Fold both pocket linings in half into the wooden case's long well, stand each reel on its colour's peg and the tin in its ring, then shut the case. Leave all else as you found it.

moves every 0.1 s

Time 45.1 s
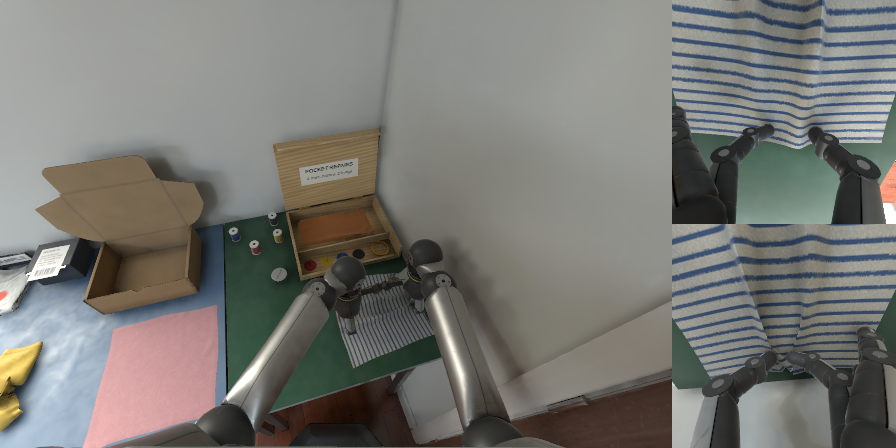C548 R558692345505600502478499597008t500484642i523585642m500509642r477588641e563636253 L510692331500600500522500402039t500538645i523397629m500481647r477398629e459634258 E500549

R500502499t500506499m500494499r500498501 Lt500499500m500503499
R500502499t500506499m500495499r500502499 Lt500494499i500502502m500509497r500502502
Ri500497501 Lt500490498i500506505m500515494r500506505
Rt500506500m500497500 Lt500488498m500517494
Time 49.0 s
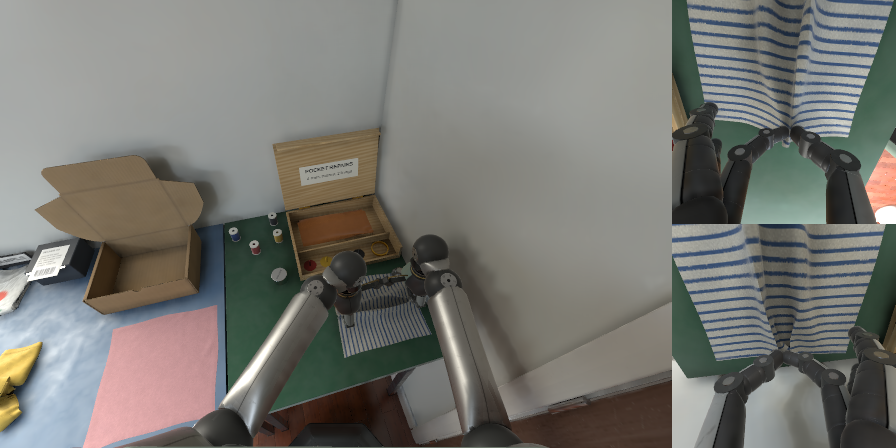C548 R557682345503600508478493597000t500492644i523578645m500504644r477587641e561637250 L509682332499600505522505403000t500516644i523420645m500499645r477418644e457635256 E500549

R498480501t500502502m500501503 L498480501505500501500
R499493501t500503501m500499502 L499492501r500502500
Rt500503499i500507495m500497499r500507494 Lr500503501
Rt500508496i500500501m500489495r500502498
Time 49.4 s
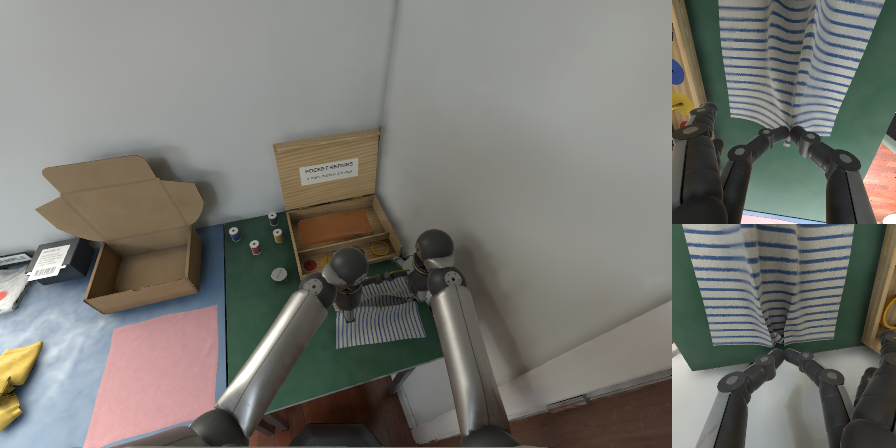C548 R557677346502599511478490597000t500492646i523602629m500507647r477599633e561637250 L509677333498600510522510403000t500516644i523420645m500499645r477421644e456635257 E500549

R500499499t500505498i500495504m500494498r500497502
Ri500494505
Ri500494505
R499499499t500504498i500494504
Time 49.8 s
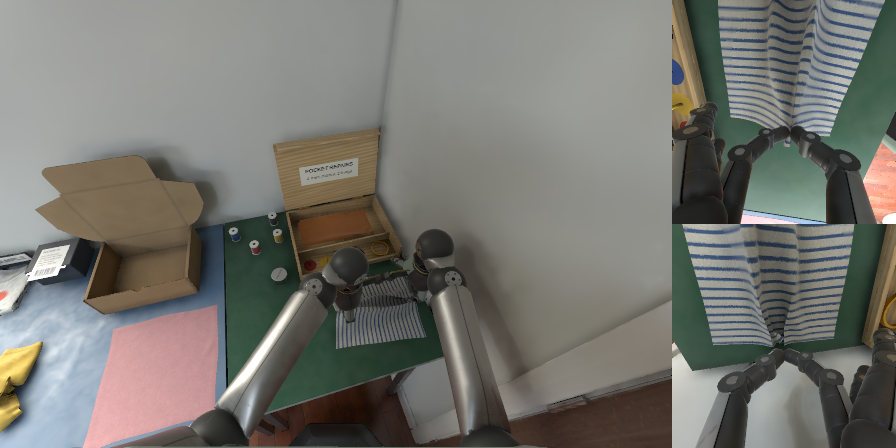C548 R557677346503599511478490597000t500492645i523597634m500506647r477592638e561637250 L509677333498600510522510403000t500516644i523420645m500499645r477422645e456635257 E500549

Ri500495504 Le494500503
Rt500503498i500497502
Ri500498501r500504497 Le493500504
R499501498t500500499i500499500m500499498 L500500498
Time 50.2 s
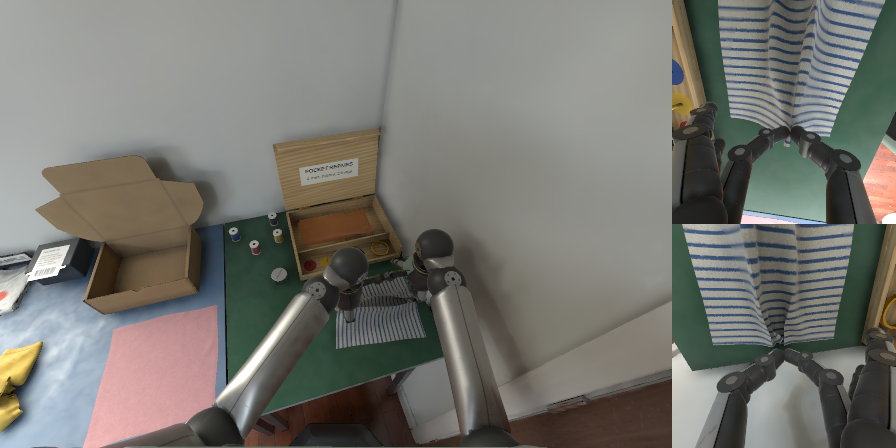C548 R557677346503599511478490597000t500492645i523591638m500506647r477591638e561637250 L509677332498600510522510403000t500516644i523420645m500499645r477422645e454635257 E500549

R499504497498501499500t500489500i500505496m500510500 L500503498498500500500
R500509496496502499500t500479500i500510493m500522500r500509492 L501507498496500499500
R500513496494502499500t500478500i500511492m500524501r500508494 L501510498495500498500
R499514496494502499500m500517500 L500510497495500499500
